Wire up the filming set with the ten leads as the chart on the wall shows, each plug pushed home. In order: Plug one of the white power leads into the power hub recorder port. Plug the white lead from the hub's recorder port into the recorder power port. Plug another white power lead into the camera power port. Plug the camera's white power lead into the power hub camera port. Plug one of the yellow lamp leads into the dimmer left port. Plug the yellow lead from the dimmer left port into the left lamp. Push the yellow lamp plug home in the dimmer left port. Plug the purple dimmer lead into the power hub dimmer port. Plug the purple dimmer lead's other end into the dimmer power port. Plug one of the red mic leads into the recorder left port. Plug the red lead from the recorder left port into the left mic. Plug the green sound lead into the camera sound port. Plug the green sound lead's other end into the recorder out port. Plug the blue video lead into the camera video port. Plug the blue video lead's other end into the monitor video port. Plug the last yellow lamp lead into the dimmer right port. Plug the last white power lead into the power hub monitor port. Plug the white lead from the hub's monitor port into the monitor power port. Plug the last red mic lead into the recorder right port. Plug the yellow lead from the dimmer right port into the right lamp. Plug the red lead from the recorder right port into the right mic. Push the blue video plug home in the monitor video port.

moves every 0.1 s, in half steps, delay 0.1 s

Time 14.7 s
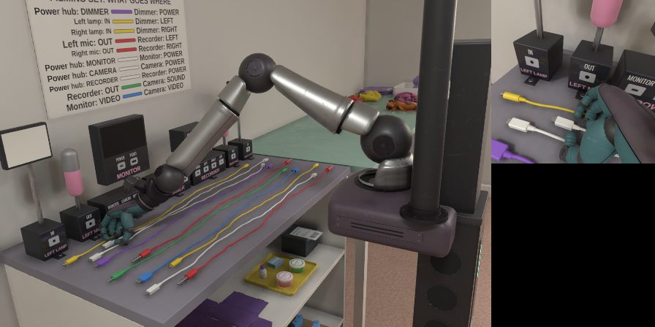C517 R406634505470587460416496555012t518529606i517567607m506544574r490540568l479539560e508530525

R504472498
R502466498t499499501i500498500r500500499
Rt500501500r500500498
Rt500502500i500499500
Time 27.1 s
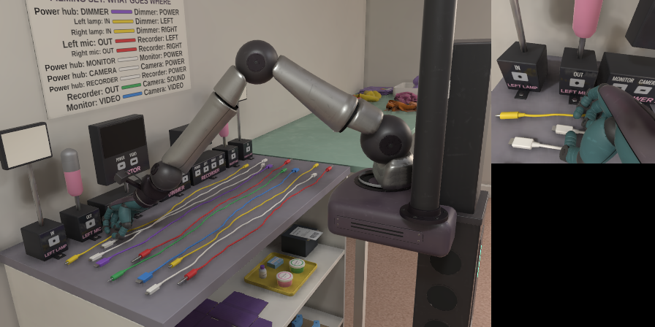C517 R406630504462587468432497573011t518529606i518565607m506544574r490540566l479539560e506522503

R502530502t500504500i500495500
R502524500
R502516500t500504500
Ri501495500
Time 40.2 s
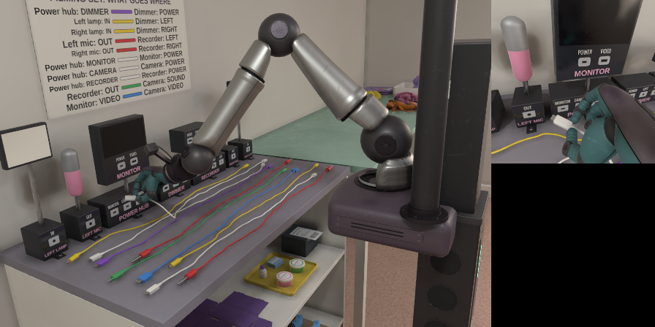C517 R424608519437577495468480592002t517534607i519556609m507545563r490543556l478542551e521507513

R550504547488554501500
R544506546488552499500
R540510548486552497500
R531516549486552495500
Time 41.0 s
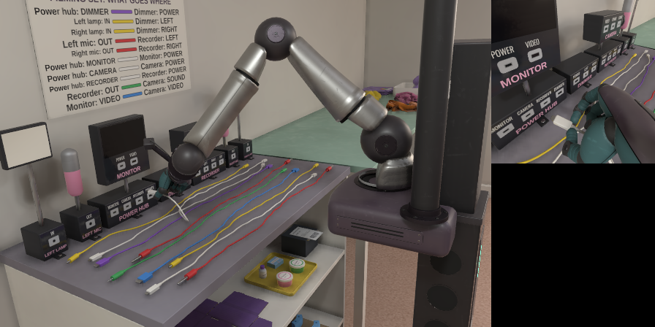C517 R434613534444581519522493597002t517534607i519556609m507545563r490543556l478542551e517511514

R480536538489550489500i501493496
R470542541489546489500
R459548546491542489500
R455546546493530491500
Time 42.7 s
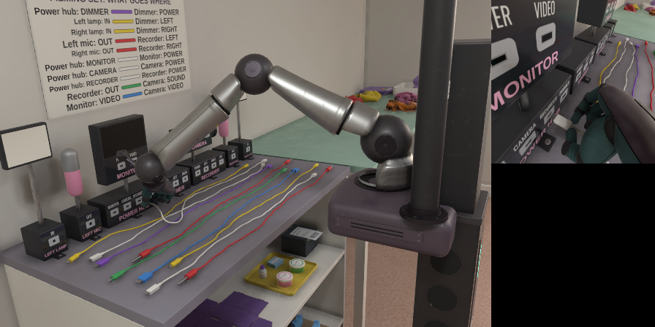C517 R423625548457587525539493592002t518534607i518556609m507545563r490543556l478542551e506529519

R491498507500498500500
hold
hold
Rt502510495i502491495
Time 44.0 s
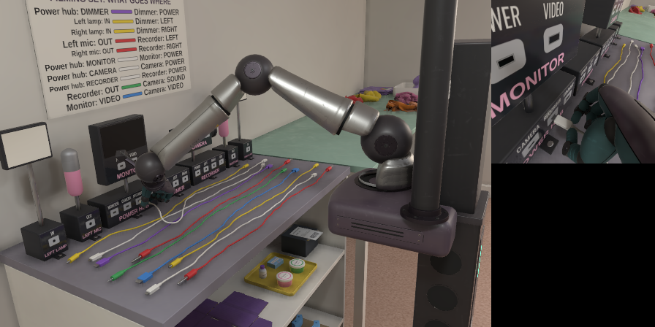C517 R422625549457587524538493592002t517534607i519556608m507545563r490543556l478542551e506530519

hold
hold
Rt504518489i503484489
R493496505t505526482i505477482r500500501
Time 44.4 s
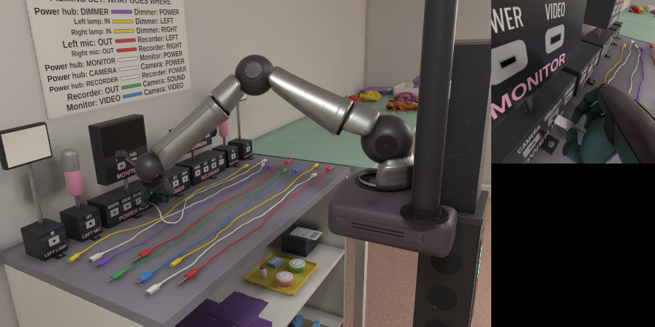C517 R422625549457587524538493592002t517534607i519556609m507545563r490543556l478542551e506531519

R489494507t506527481i506476481
R487494507t506527480
R485494509r499500499
R483496512t505527481i506475480
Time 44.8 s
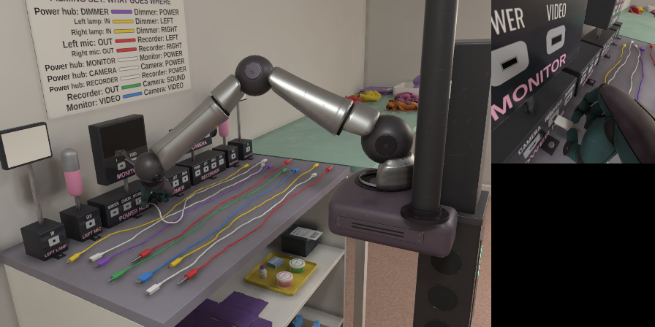C517 R421625549457587524538493592002t516534607i518557609m507545563r490543556l478542551e505531519

R479496514
R479496514
R481496512
hold
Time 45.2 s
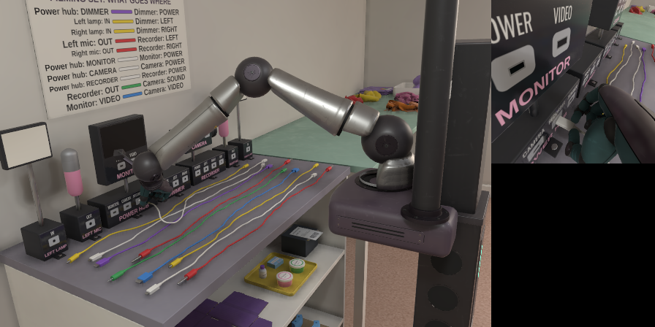C517 R420624550457587524538493592001t514535607i518557609m507545563r489543556l478542551e505532519

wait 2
R493496505
R502498502t506521487i505479485
R504496500t502508496i502492496
Rt500499500i500501500
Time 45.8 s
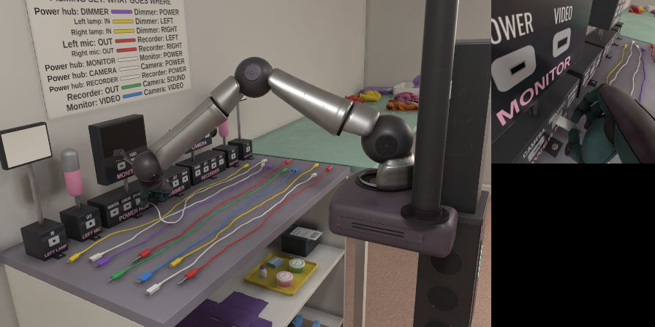C517 R420624550457587524538493592001t514535607i518557609m507545563r489543556l478542551e505531519

Rt500497500i500503500
Rt500495501i499506500
Rt502493500i499508499m500499505r500498504l501498503
Rt503495500i499505499m500499506r500499503l500499503
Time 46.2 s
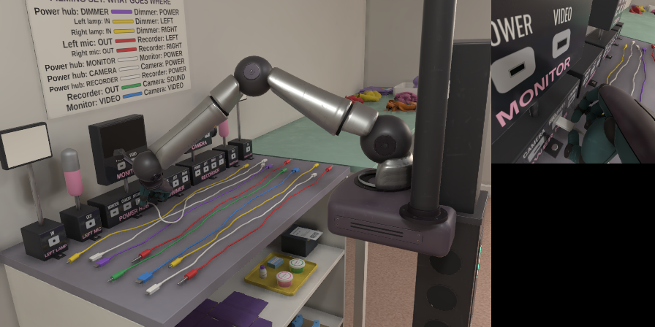C517 R420624550457587524538493592008t514530607i518561609m507545563r489543556l478542551e505531519

Rt503500499i500501499m500500506r501498507l501498505
Rt502503499m500500506r500500504
R504496498m500500505r500500504
R508490497r500500502l500500502
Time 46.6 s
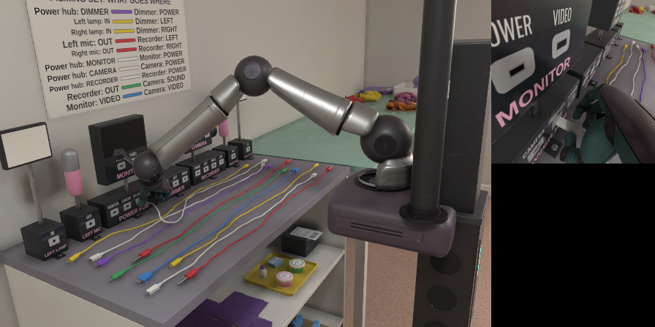C517 R420624550457587524538493592010t517529606i518564608m507544571r490541562l479539556e505531519

R521478494m499500502r500500502
R539464492r500500502l500500502
R567446494502498498500m500500501
R592432501504496496500t500499500i500501499r500499501
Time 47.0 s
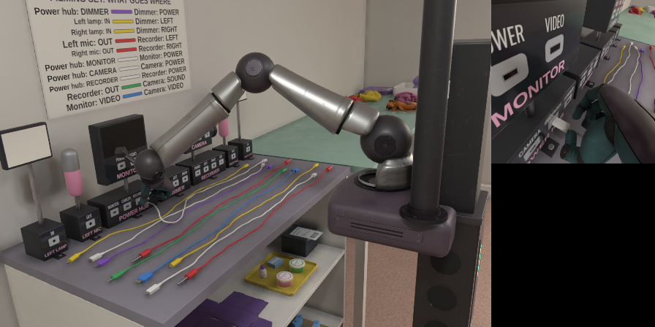C517 R423621549457587524538493592009t518530606i518564608m506544574r490541565l478539558e509525519

R611428521509488489500r500499501l501500501
R620432544514480481500
R618448569518472476500
R614464591521470472500
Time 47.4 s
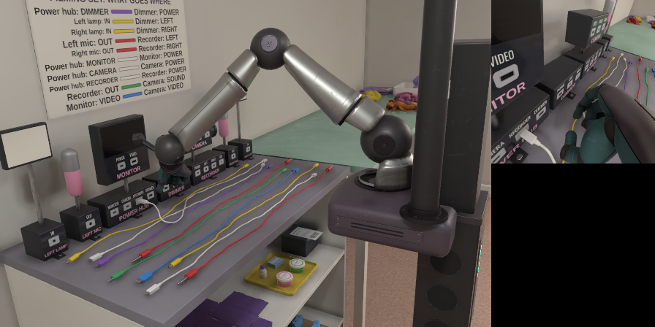C517 R440611552460588526531487594010t517530606i518565607m506544574r490540566l479539559e521510521

R604478608523470470500
R597488618523470470500
R595494624521470468500
R593496625521472468500
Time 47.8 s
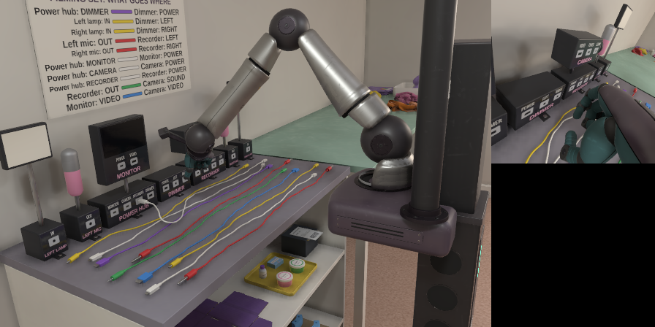C517 R456607569469590530512472595010t518530606i518565607m506544574r490540566l479539560e531503524

R593496625519472466500
R593496625519472466500
R592494627517472465500
R592496627515472465500
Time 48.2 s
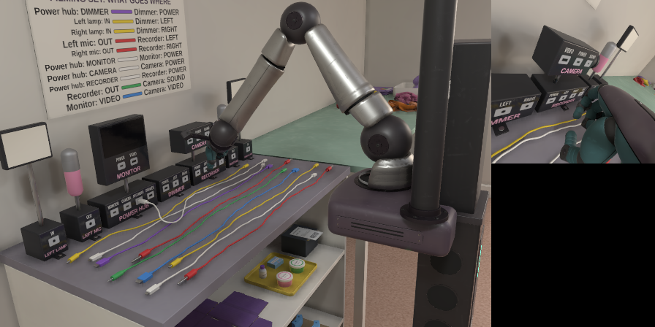C517 R470607588481591536491462592010t518530606i518565607m506544574r490540566l479539560e538501528

R590496627514474463500
R591496625512474463500
R591494625510474461500
R591494625510472461500
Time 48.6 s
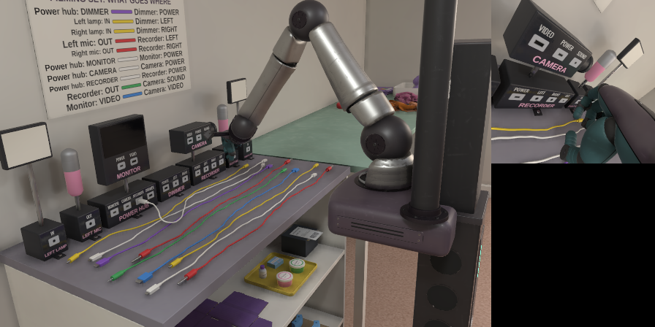C517 R485606608494591540470460586010t518530606i518565607m506544574r490540566l479539560e543500533

R591496625508472461500
R588498627506472460500
R584502629504472460500
R580504632502472458500
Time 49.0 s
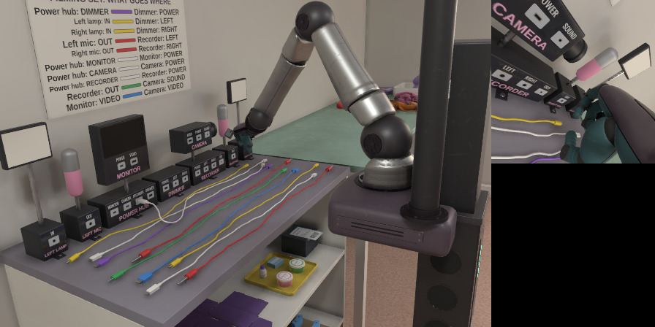C517 R499606627507590544449466579010t518530606i518565607m506544574r490540566l479539560e547502539

R571508635502470458500
R565514637500470458500
R553526636500468458500
R544544631498468460500
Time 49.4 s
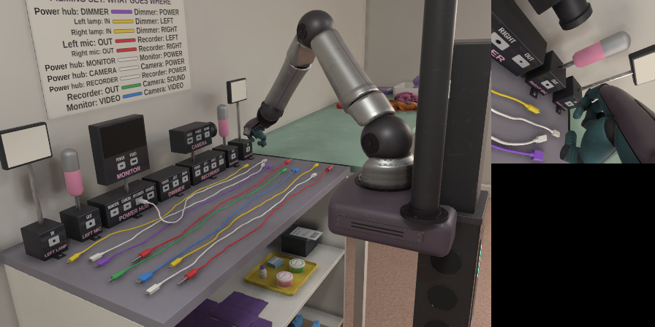C517 R511608649520586546431479569010t518530606i518565607m506544574r490540566l479539560e548509549

R529570613499472466500
R516592588498478474500
R505596557500486484500
R497584530
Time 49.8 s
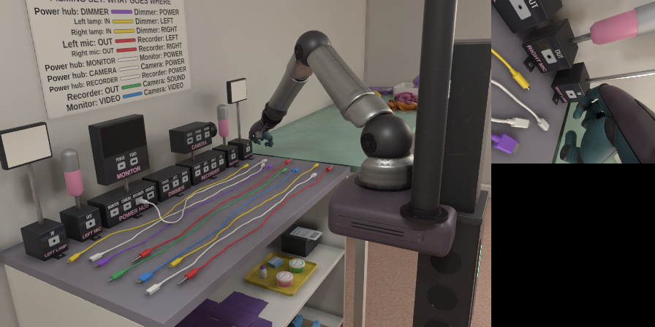C517 R516618666529583548419495559010t518529606i518565607m506544574r490540566l479539560e547524561

R495554512
R498528504
hold
hold
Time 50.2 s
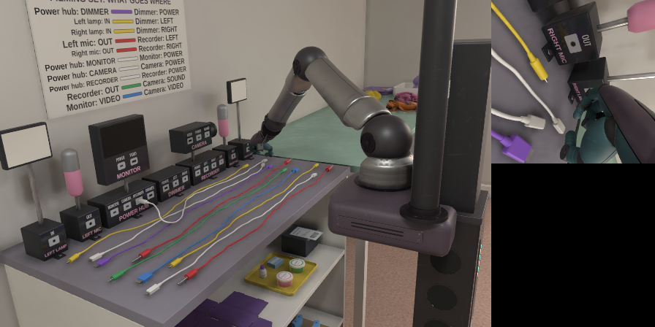C517 R515627669530582549418496557010t518529606i518565607m506544574r490540566l479539560e547530565

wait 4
R500498496
hold
hold
hold
R498510498500500498500
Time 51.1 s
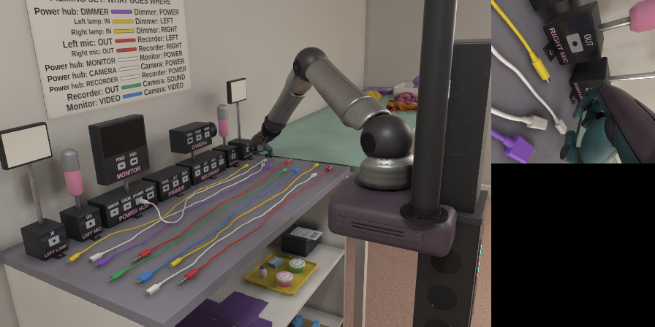C517 R515628669530582549418496557010t518529606i518565607m506544574r490540566l479539560e547530565

R496524498500502498500
R496532498
R500532498t500505500i500496500
R500522500
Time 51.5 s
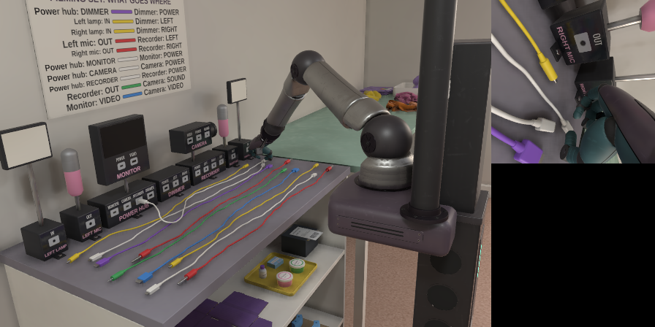C517 R515632669531582548418497558009t518530606i518564607m506544574r490540566l479539560e545533565

R500516498i500496500
Ri501496500
Ri501496500
R502502498t500497500i500500501
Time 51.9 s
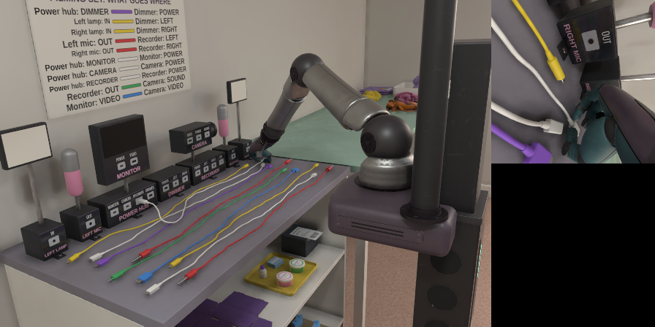C517 R514633669531582549418497558003t517534606i518560608m506544574r490540566l479539560e545534566

Rt501502498i501496498m500500499r500500499l500500499
Rt501508495i501492495m500500497r500500497l500500497
Rt501512494i502488493
Rt501511495m500500497r500500497l501500497
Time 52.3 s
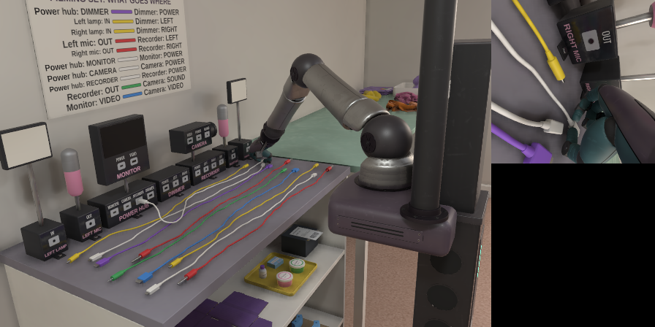C517 R514634669531582549418497558002t518534605i518559607m507544572r490540564l479539557e545534566

R502490496t501512495i502488494m500500497r500500497l501501498
R505470494m500500497l501501498
R505442490500494498500t502513494i503487493m500500497r500500497l500500498
R505412484498482496500t501509496i502491495m500500497l500500498
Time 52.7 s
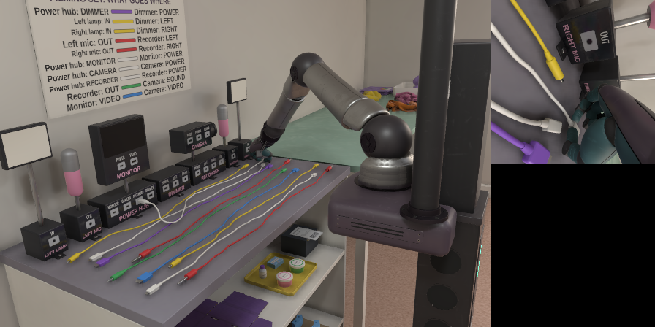C517 R515631669531582549418497557002t518534606i518558608m507544568r490540561l479540554e546532565

R505400472495470493500t500505498i501494497m500500497r500501497l500500498
R502398460491458491500m500500497r500501497l500501498e584424486
R493408443489452489500t500507497i501493497m500500497e586430482
R485420426489448491500t501508496i502491495m500501498r500501498l500501499e582436478
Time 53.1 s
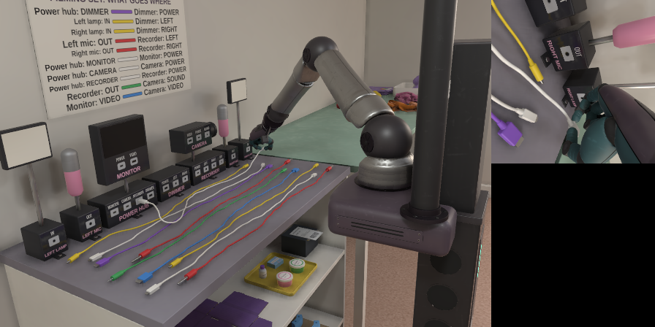C517 R515616664525582551409502541002t517534606i518558608m507544564r490541557l479541552e557520562

R478440412489448491500t501510495i502490494m500501498l500501499e578446479
R473456401489448493500t501511494i502489493r499501499e570456481
R466470396488446495500t501512494i502488493r499502499e564468484
R462480394488446497500t502513493i503487492
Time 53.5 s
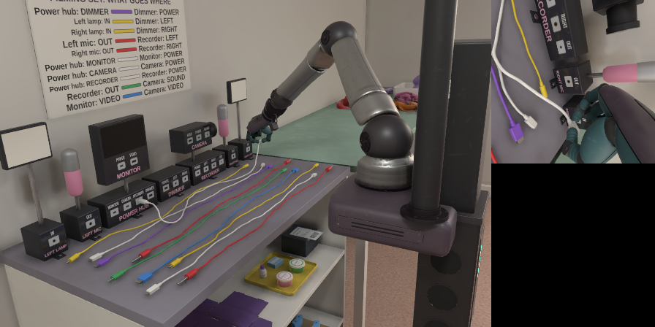C517 R510608650515584552401508515002t517534606i518558608m507545562r490542556l478542551e569512559

R456486393488446499500
R454490393490446501500
R450494393490446503500
R448496395491446505500
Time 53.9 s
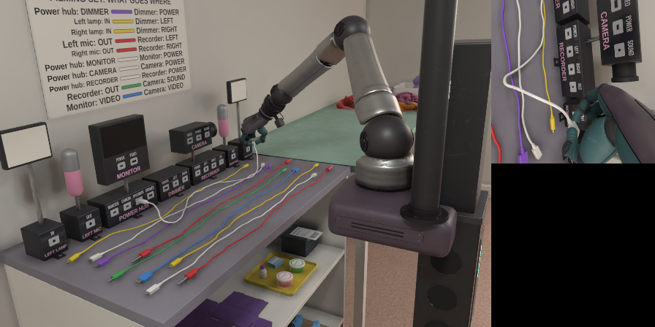C517 R503606634500587550401509486002t518534606i518558608m507545562r490543556l478542551e576510558

R446498396493446505500
R443502398495446508500
R441506402495448510500
R437510406497448512500
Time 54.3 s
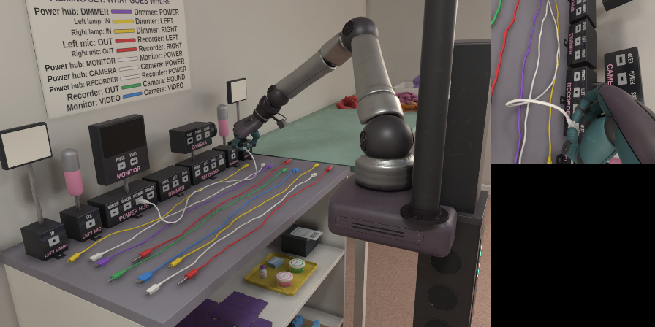C517 R493607618484588545409505458002t518534606i518558608m507545562r490543556l478542551e581512560

R432516413499448512500
R427524423501448512500
R421536440501448514500
R417548462503448514500
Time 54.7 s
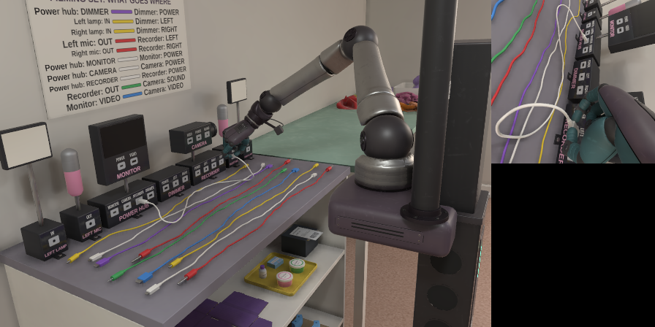C517 R481610606467586538424500435002t518534606i518558608m507545562r490543556l478542551e581520565

R415560484505450515500
R413568506505458513500
R418564516503470508500
R427552523502482504500
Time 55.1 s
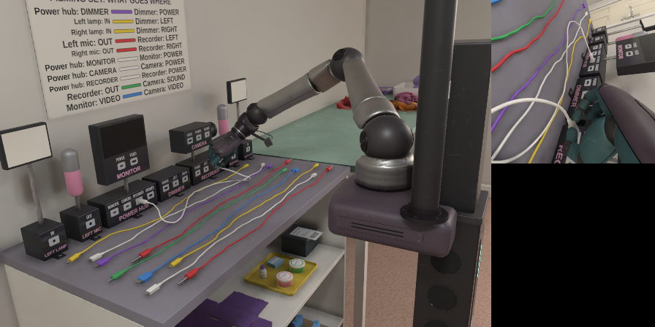C517 R467620605453583530442497418002t518534606i518558608m507545562r490543556l478542551e573536574

R448534519502492502500t501511494i502489493
Rt500507497i501493496
R487506505t500505498i501494497
hold
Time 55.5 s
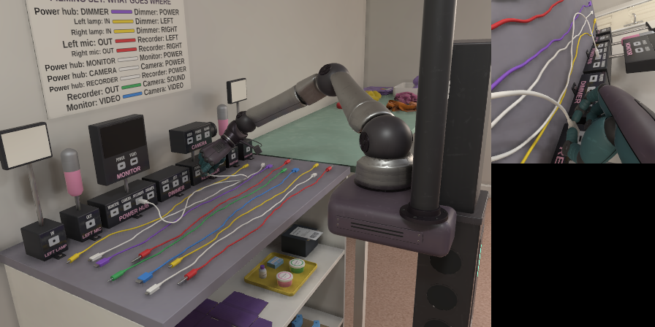C517 R460624608451583529445497416002t517534606i518558608m507545562r490543556l478542551e566543576

hold
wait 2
R498498500498498502500
R494496501496496502500
R491496505
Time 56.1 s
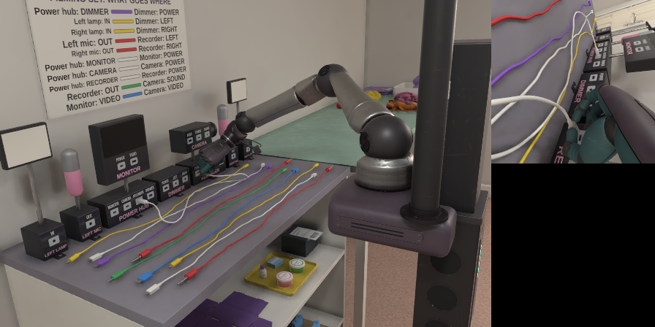C517 R460624608451582528446496416002t517534606i518558608m507545562r490543556l478542551e565544576

R489496505
R489498505
R491498505
hold
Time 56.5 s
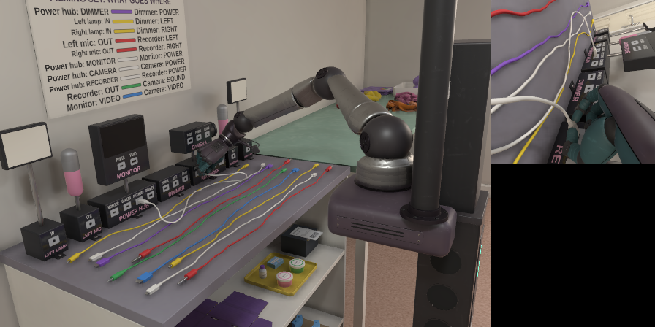C517 R458624609450583526447495415002t517534606i518558608m507545562r490543556l478542551e563545576

hold
Rt500507497i501493496
Rt501508496i502491495
Rt501510495i502490494
Rt501511495i502489494
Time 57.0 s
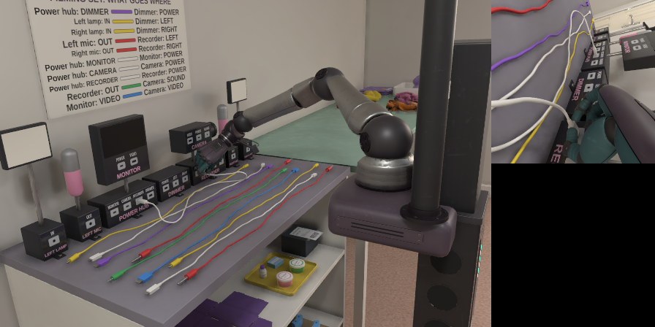C517 R458624609450583526447495415002t518534606i519558608m507545562r490543556l478542551e563546576

Rt501515492i503486491m500500501
R498498500t503523486i505479485r500500501
R496498502t503525484i505477483
R494498503t503525483i506476482
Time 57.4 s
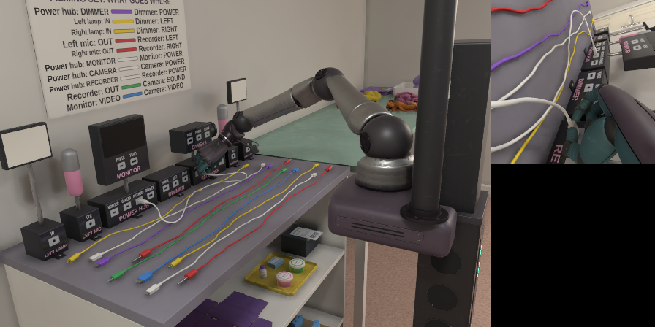C517 R458624609450583526447495415002t518535606i518558608m507545563r490543556l478542551e563546576

R491498507498500502500t503525483r500500499
R489498507489500507500m500500499
R491498509483500512500
R491498509489500507500
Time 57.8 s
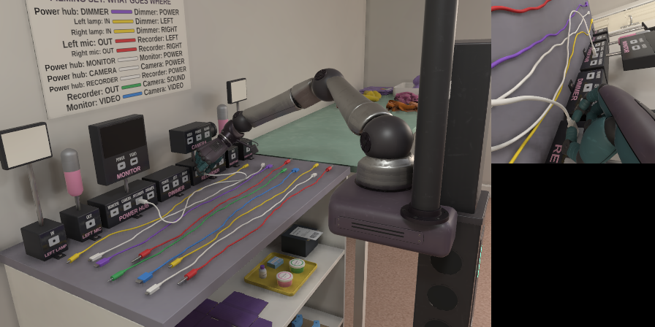C517 R457624609449583524447492415002t519535606i518558608m507545563r490543556l478542551e562548577

R491498507506500499500
R489498505525502486500
R487498505534502481500
R489500507521502488500e471464483
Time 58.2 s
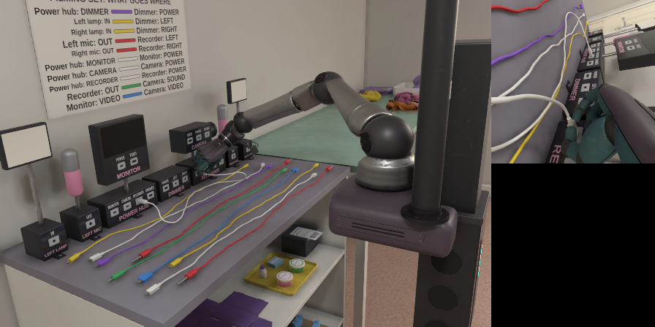C517 R457624609450583526447495415002t520535606i518558608m507545562r490543556l478542551e561545575

R491500509500500500500
R493500511479500514500
R493500513468500521500
R491500511481502512500
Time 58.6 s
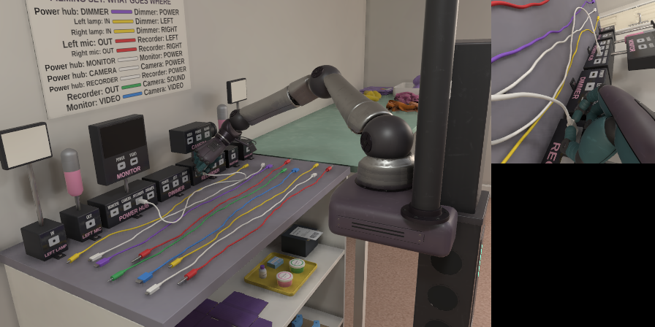C517 R456624610450583526448495415001t521535606i518559608m507545562r490543556l478542551e561547576

R489500511500502500500
R487500509519502490500
R485498509528502485500
R487500509515500491500
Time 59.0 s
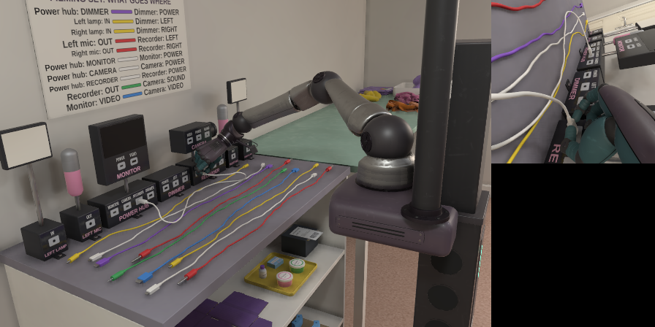C517 R456624610450583525447494415001t521535605i518559608m507545562r490543556l478542551e560546575

R489498509500500500500
R493498507493500505500
R493498507493502505500
R493498507498502504500
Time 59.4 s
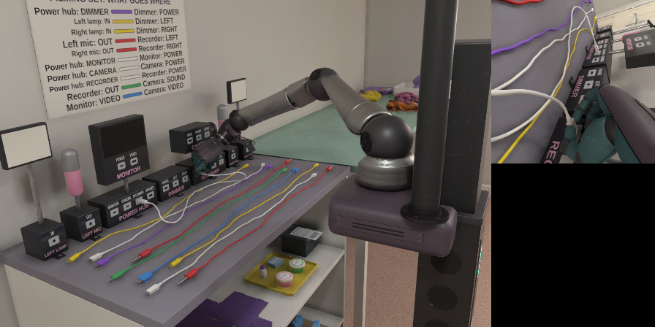C517 R455624610451583527448496415001t521535606i518559608m507545562r490543556l478542551e559546575

hold
hold
R498498502
R500498496t500520487i504480487
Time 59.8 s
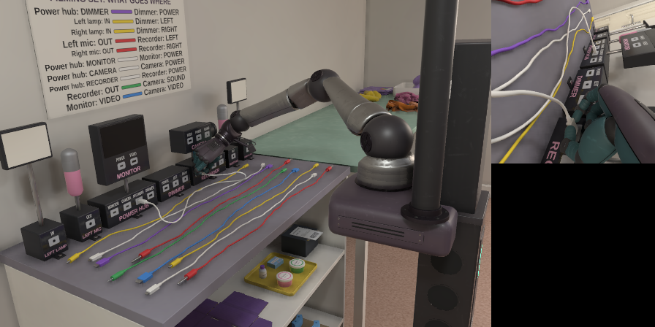C517 R455624610450583526447495415001t521535606i518559608m507545562r490543556l478542551e559547576

R502498496t500507496i502492496
R502496496t500499500i500501500
Rt500497500i499503500
Rt501495500i499505500
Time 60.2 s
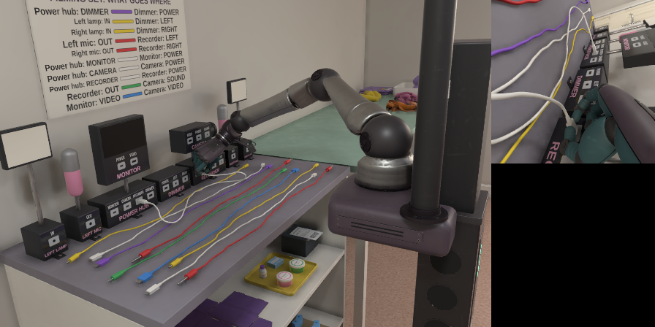C517 R456623610450583527447495415004t521534606i518560608m507545562r490543556l478542551e560546576

Rt500496500i499504500
Rt499498500m500499502r500499502l500499501
Rt498500500m500499506r500498504l500498504
Rt497500501r500499503l500499503
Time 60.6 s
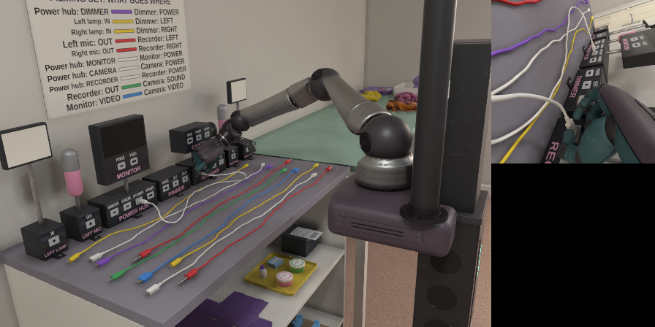C517 R456623610450583527447495415009t520530606i518563608m507544565r490542558l478541552e560546576

R502496496m500500506r500499506l501499505
R506490497t498500500m500500506
R519480492r500500504l500500503
R535466489m500500503r500500502l500500502
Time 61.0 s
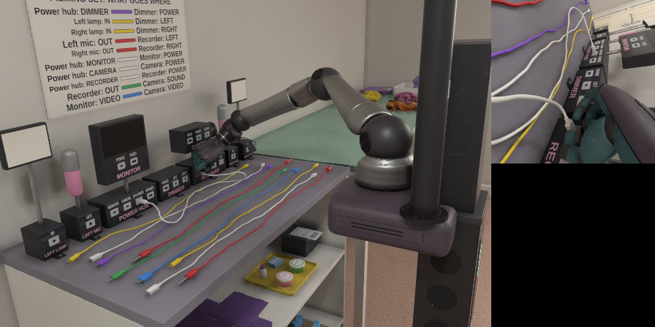C517 R456622610450583527447495415009t518530606i518564608m507544573r490541564l478540557e561545575

R561448488500502500500r500500502
R585434490500506500500t500498500i500502500l501500501
R602430502500518500500r500499501l501500501
R613434515500532500500t500499500
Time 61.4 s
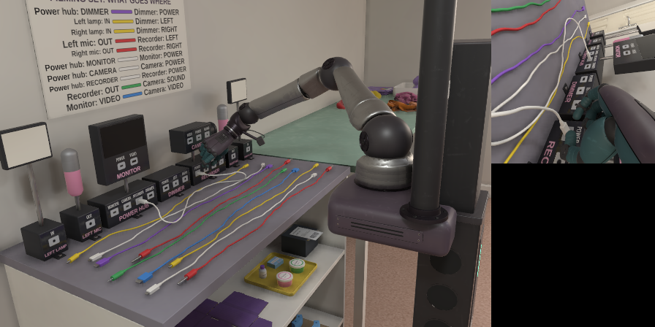C517 R467614609451582528444495417011t518529606i518565608m507544574r490541566l479540559e572535574

R615446537500542500500
R613460555500548500500
R605476574500550498500
R598488588500552498500
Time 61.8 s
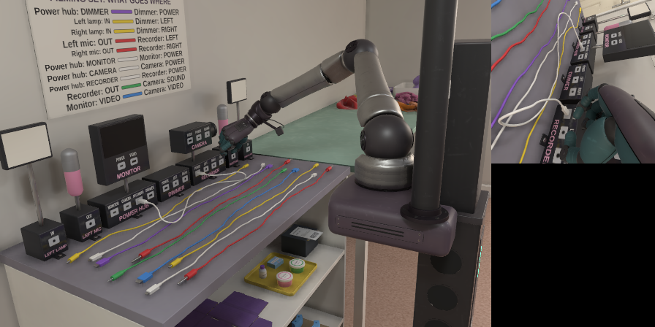C517 R485607616459582539426495433011t518529606i518566608m507544574r490540566l479540559e587525569

R591498597502552498500
R586504605502552500500
R580510608502550500500
R572516613502550500500
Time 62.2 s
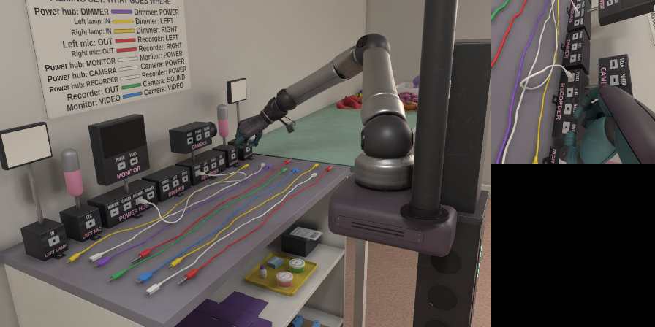C517 R499607632472582549411496455011t518529606i518566608m507544574r490540566l479540559e593523567

R562530612502552500500
R554546608502550500500
R542570588502544500500
R532590567502534500500
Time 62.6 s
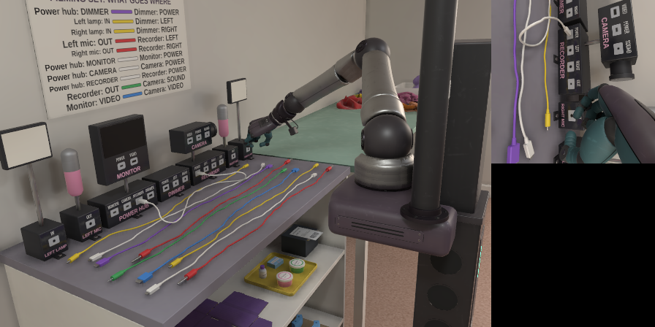C517 R509613650485582555402496480011t518529606i518566608m507544574r490540566l479540559e592527570

R520592540502522498500
R510580519
R505552507
hold
